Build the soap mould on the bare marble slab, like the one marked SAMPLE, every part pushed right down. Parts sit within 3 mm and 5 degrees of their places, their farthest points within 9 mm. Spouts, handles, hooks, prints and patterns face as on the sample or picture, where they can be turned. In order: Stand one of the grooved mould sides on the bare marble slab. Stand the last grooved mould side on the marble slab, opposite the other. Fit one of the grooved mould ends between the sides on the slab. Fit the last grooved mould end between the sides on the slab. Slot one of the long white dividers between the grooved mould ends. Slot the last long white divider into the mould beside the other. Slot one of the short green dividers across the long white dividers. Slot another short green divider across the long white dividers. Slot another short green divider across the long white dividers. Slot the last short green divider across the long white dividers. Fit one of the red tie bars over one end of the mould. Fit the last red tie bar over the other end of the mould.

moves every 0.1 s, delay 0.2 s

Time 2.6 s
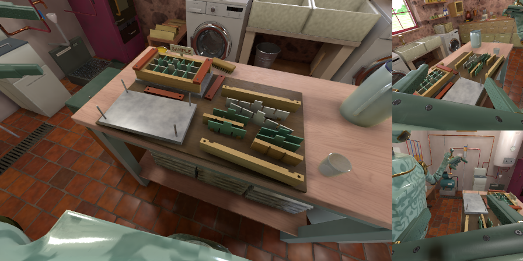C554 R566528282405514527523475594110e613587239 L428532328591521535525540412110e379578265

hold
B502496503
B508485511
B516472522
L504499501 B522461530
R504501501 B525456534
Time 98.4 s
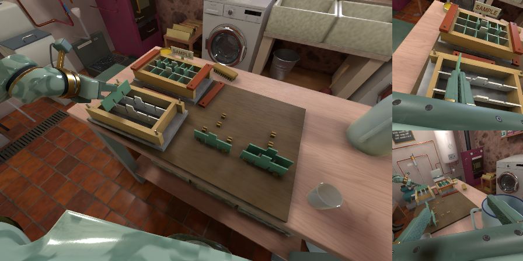C554 R635544291435514575576499565110e623579215 L433582356531565570592500460003e365535267

L500500499
hold
L500501499
L500506500
L500511500500500500500
L499513500
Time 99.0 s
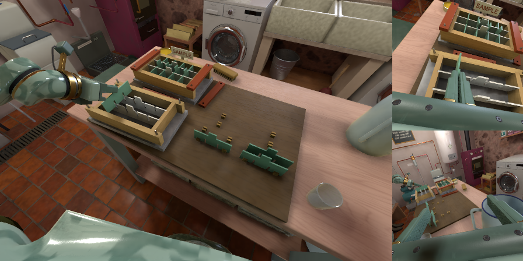C554 R635544291435514575576499565110e623579215 L433583356530565570592500460003e365535267

L499512499
L500508499
hold
hold
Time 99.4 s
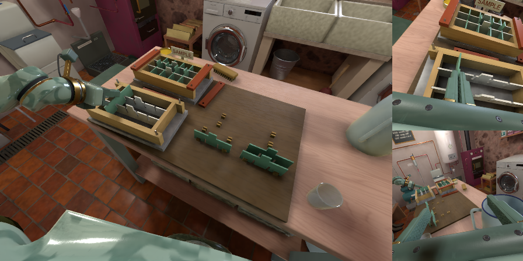C554 R635544291435514575576499565110e623579215 L433588356531565570591500460003e366536268

hold
L499504500
L499509500
L500511500
L500509500
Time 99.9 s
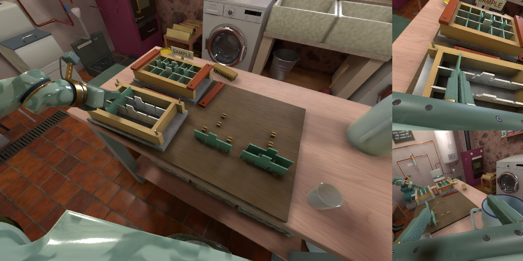C554 R635544291435514575576499565110e623579215 L433590356530565570592500460003e366536268

L500505499
hold
hold
hold
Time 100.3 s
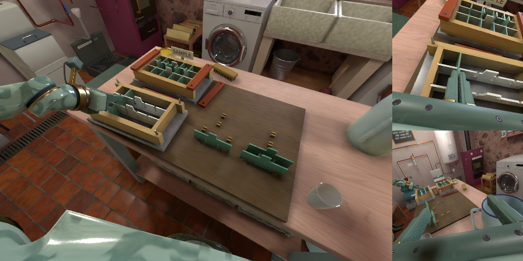C554 R635544292435514575576499565110e623579215 L433593356530565570591501460003e366537269

L500502500
L500501500500500499512
hold
hold
L500499500
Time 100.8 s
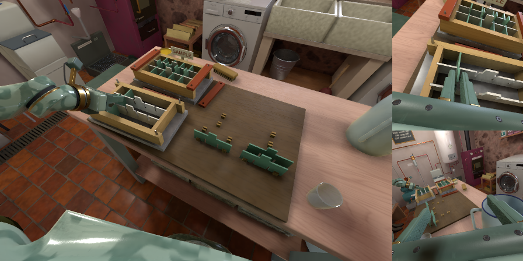C554 R635544291435514575576499565110e623579215 L433593356531565570592500460015e366537269

L500497500
L500490499
L502482498500501500500
L512476495499506501500
L522474491498512501500
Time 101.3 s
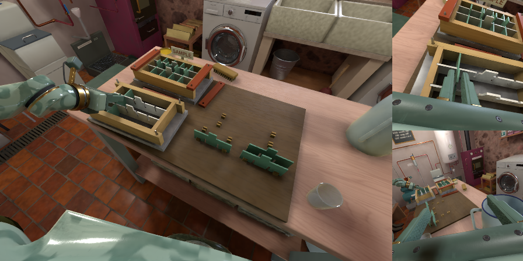C554 R635544291435514575576499565110e623579215 L433592356531565570591500460015e366536269

L530478488498517501500
L533484486498519502506
L534489485498519502500
L534492485498519502500
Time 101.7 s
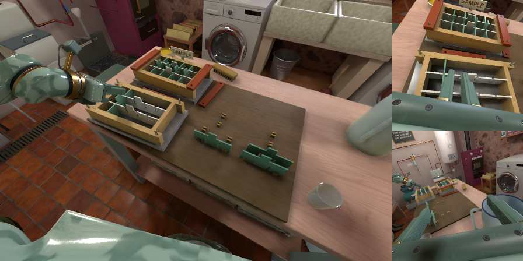C554 R635544291435514575576499565110e623579215 L441582353540566563584500446015e366536269

L534493485498519502500
L533495485498519502500e508502520
L533496484498519502500e511502522
L533496484498519502500
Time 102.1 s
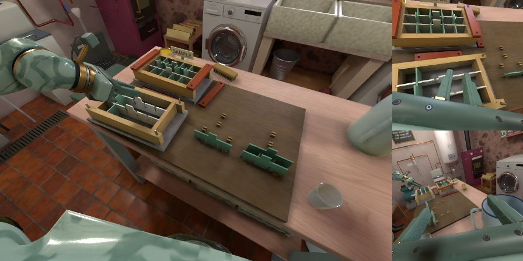C554 R635544291435514575576499565110e623579215 L455578347553570548567500426021e368538276

L532498484498519503500
L532499485499519503500
L532499485499519503500
L532500484499519502500
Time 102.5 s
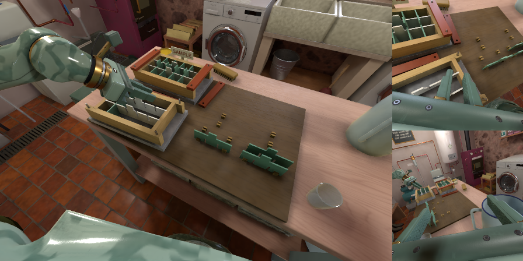C554 R635544292435514575576499565110e623579215 L469577340561573530544500410021e373540286

L531501484499519502500
L531502484500519503500
L531502485500519503500
L531503484500519503500
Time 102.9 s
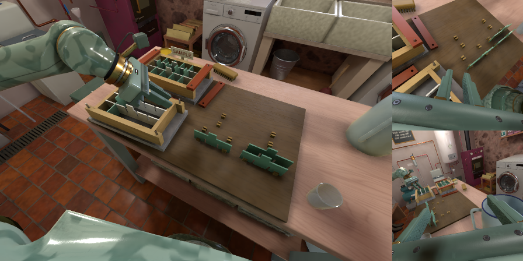C554 R635544292435514575576499565110e623579215 L482577334565576512518500402021e382542296

L530505484500519503500
L530506484500519503500e531499523
L530508485500519503500
L530509486501518503500
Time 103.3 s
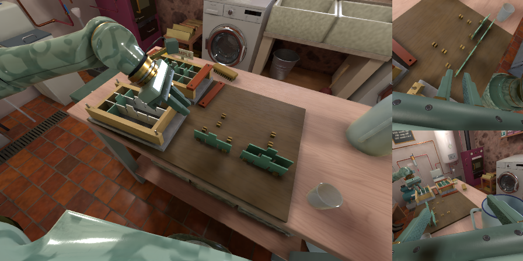C554 R635544292435514575576499565110e623579215 L495579328562579494490500401021e393543307

L528513486501517502500
L524516487501516502500
L517518491501511501500
L510516495501506501500
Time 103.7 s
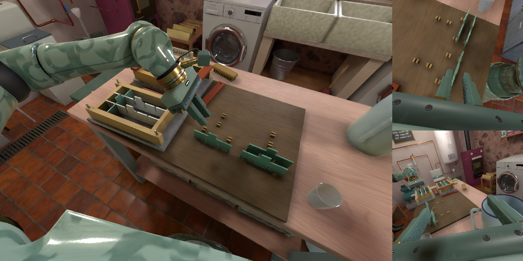C554 R635544292435514575576499565110e623579215 L508583322555581479464500407021e407544316

L503510498
hold
hold
hold
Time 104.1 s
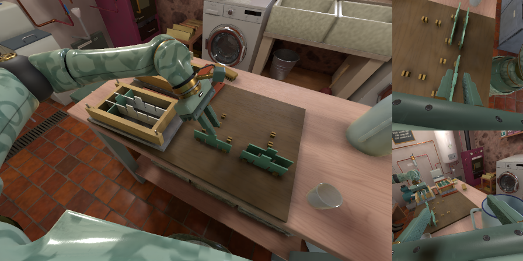C554 R636544292435514575576499565110e623579215 L513589319550582473453500411021e414546318

L500505500
L500511500
L500516500
L500517500
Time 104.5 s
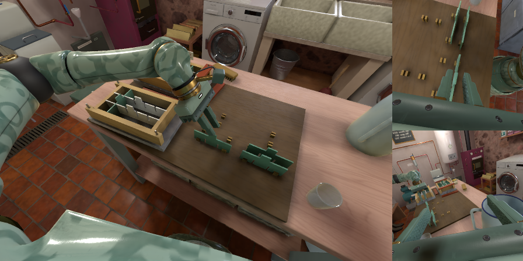C554 R636544292435514575576499565110e623579215 L513591319550582473454500411021e414547318

L499514499
L499510499
L499506500
L500502500
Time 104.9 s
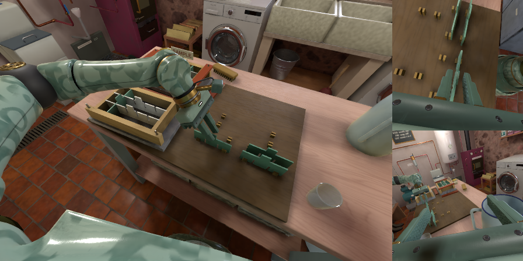C554 R636544292435514575576499565110e623579215 L513597319550582473454500411021e414550317

hold
L500499499499500500480
hold
hold
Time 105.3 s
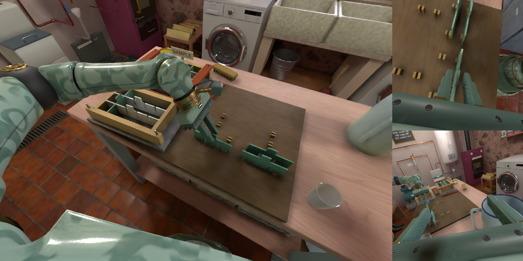C554 R636544292435514575576499565110e623579215 L513599319550582473454500411018e414551317

hold
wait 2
L500493500
L499485500
L494475503501496500500
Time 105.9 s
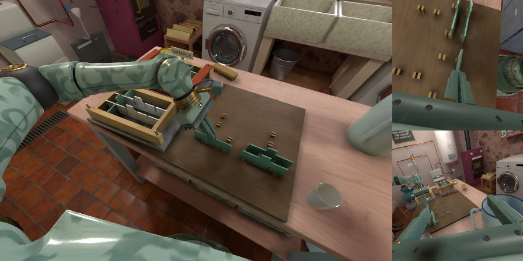C554 R636544292435514575576499565110e623579215 L513598319550582473454499411003e414551317

L488469505501492500500
L481469509500487500500
L476474512499483500500
L473478513500481500500
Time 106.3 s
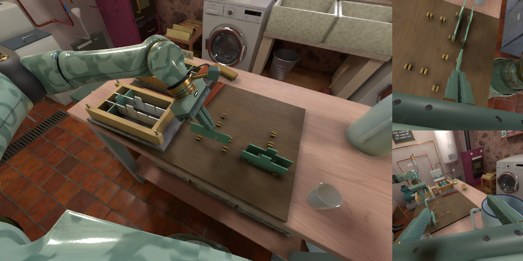C554 R636544292435514575576499565110e623579215 L509588321552582478461500408003e411547317

L473482513500481500500
L473485513500481500500
L473486514500481500500
L472487514500481500500
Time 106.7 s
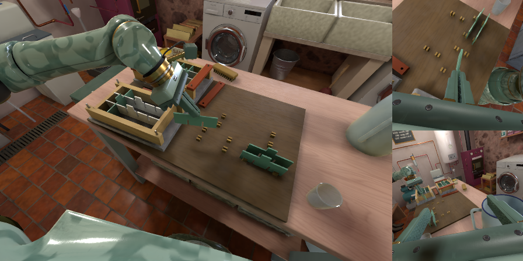C554 R636544292435514575576499565110e623579215 L498579327557582492487500401003e399542312

L472489513500481500500
L472490513500480500500
L472491513500480500500
L471492514500481500500
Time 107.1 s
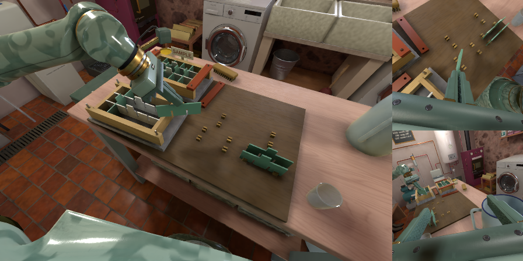C554 R636544292435514575576499565110e623579215 L487574332557582508515500401003e389539304

L471492514500481501500
L471493513500481501500
L471494513500481500500
L470495513500480500500
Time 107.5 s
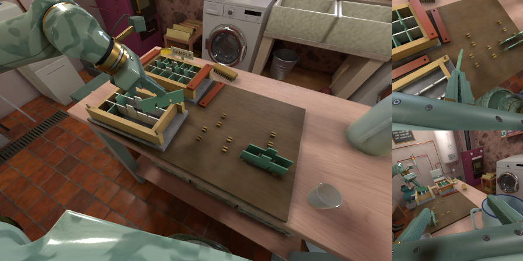C554 R636544292435514575576499565110e623579215 L475571338552582524542500409003e382537297

L470496513500480500500
L470497513501481500500
L470499513501481501500
L470500513500480501500
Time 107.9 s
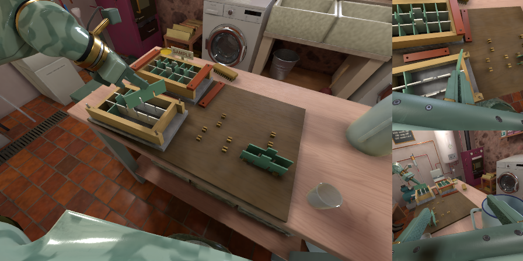C554 R636544292435514575576499565110e623579215 L462569344543582538566499425003e376536290

L470502512500480500500
L471506512500482500500
L474510510500484500500
L481514507500488500500
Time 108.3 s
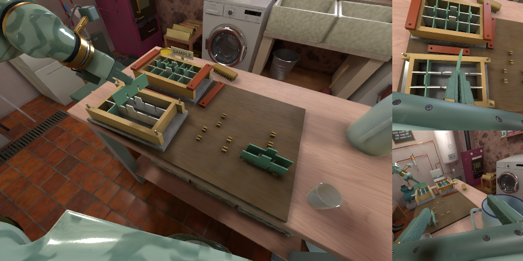C554 R636544292435514575576499565110e623579215 L450570349531582548584500446003e373536284

L489514504500493500500
L495509501
L499503500
hold
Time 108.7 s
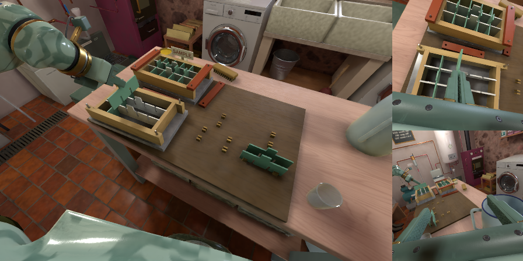C554 R636544292435514575576499565110e623579215 L443575352523582552591500459003e371536281

hold
L500506500
L500512500500500501500
L500513500
L500510500
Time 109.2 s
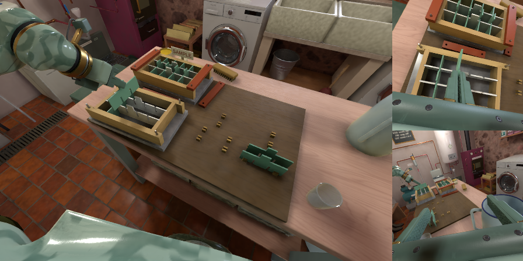C554 R636544292435514575576499565110e623579215 L443576352523582552591500459003e371537281

L500509500
L500508499
L500507500
L499505500
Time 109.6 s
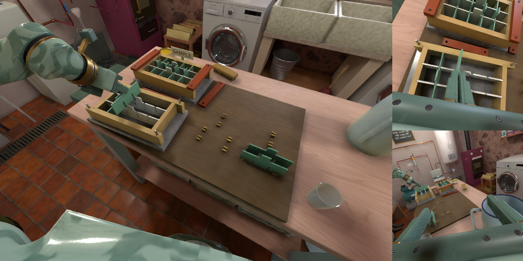C554 R636544292435514575576499565110e623579215 L443581352523582552591501459003e371538281

L499503500
L500501499
hold
hold
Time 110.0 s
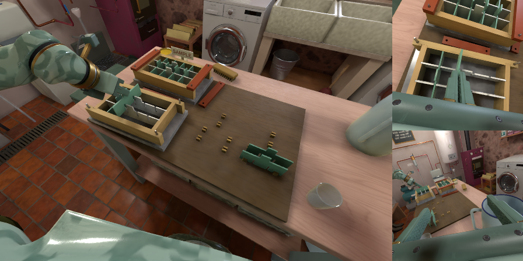C554 R636544292435514575576499565110e623579215 L443584352523582552591501459003e371538281

L500506500
L500512500
L500514499
L500512499501500499500
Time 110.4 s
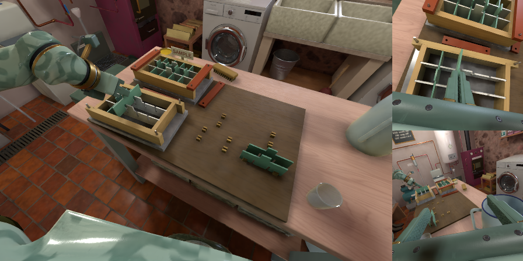C554 R636544292435514575576499565110e623579215 L443584352523582552591501459003e371539281

L500507499
L500502500500500500500
hold
hold
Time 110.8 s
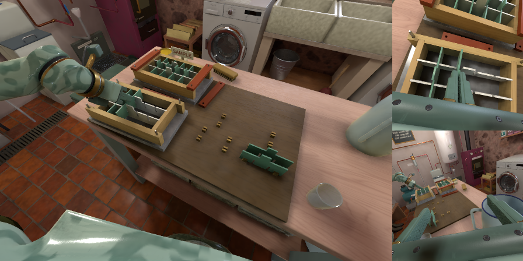C554 R636544292435514575576499565110e623579215 L443589352523582553591500459003e371540281

L500504500
L500509500
L500512500e500499501
L500510500
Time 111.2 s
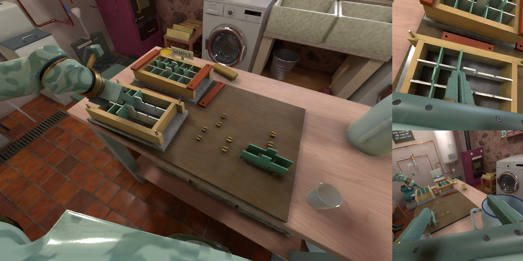C554 R636544292435514575576499565110e623579215 L443590352523582553591501459003e371540281

L499505500
hold
hold
L500502500
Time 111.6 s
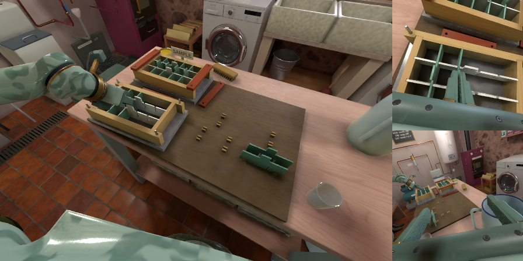C554 R635544292435514575576499565110e623579215 L443593352523582553591501459003e371540282

L500501500500500500512
hold
hold
hold
L500497499
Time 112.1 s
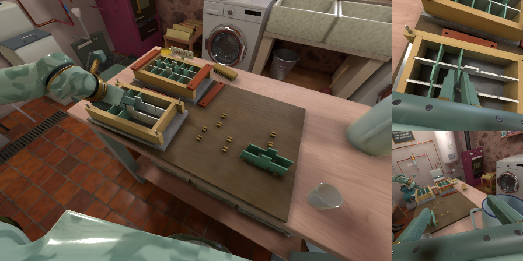C554 R636544292435514575576499565110e623579215 L443593352523582552591501459015e371540282

L500491499
L503483498500501500500
L515476494500506500500
L529474489500512500500
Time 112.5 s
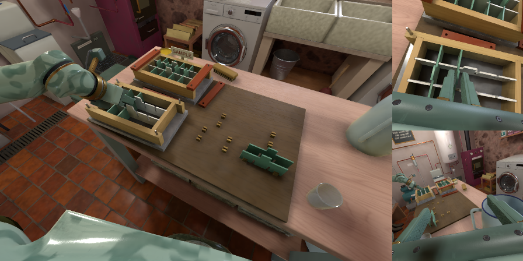C554 R636544292435514575576499565110e623579215 L443591352523582553591501459015e371539281

L540478485500517500500
L545483483500519500506
L546489482500519500500
L546491482500519499500
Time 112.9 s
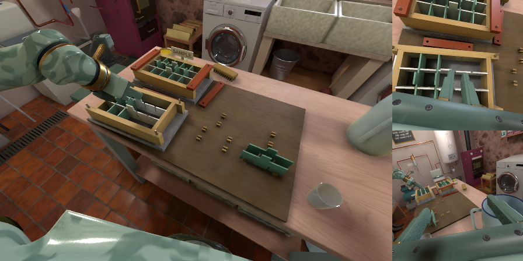C554 R635544292435514575576499565110e623579215 L456581347532582548582501443015e373538286

L546493481500519499500e520499525
L546495481500520500500
L546496481500520500500
L545497481500519500500
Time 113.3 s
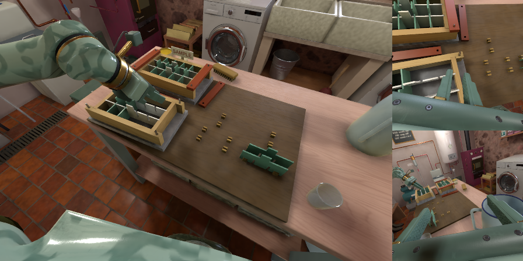C554 R635544292435514575576499565110e623579215 L475578340544582537564501423021e381539296

L545497481500519499500
L545498481500519499500
L544499481500520500500
L544500481500520500500
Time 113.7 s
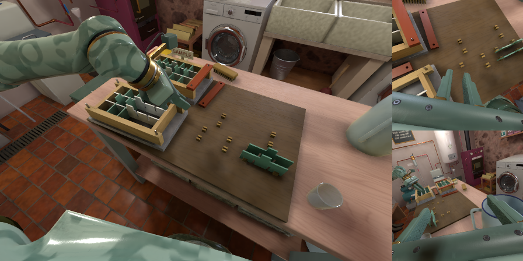C554 R635544291435514575576499565110e623579215 L494577332552582523540501408021e393539307

L544501480500519500500
L544501480500519499500
L544502480500519499500
L544503481500519500500e543500513
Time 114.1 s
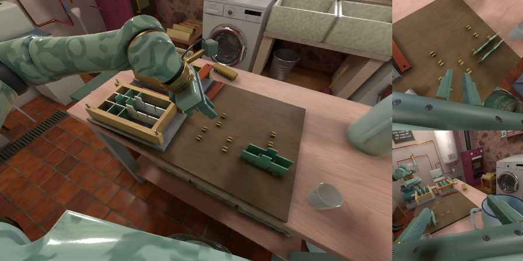C554 R635544291435514575576499565110e623579215 L513577324556582508513501401021e408540316

L543504481500519500500e544499510
L543505481500519499500
L542508480500519499500
L542511481500519500500
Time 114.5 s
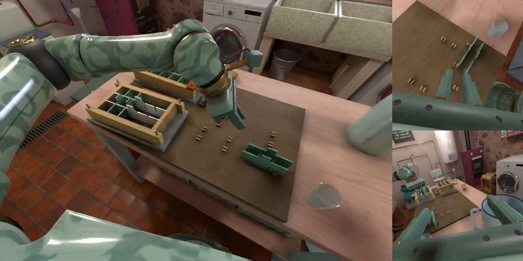C554 R635544292435514575576499565110e623579215 L531579316556582492485500401021e426541322

L540514482500518500500
L535516484500516500500
L524517489500511499500
L513516494500505499500
